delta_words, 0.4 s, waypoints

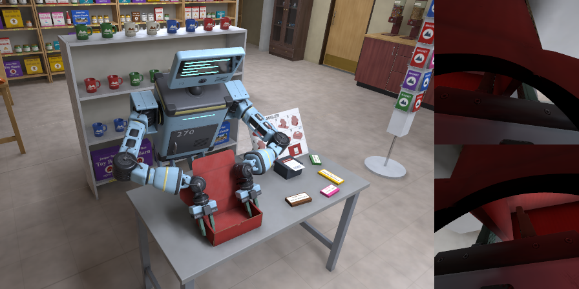R 0 973 972, 26 85 -45, 86 0 51, 34. L 206 978 1106, 30 90 -32, 84 -9 53, 34. Base. Camera 1014, 2 49 87, 100 -4 0

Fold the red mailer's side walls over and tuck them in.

R left 1 down 1 tipaway 0 L down 1 tipnear 1 B500500500
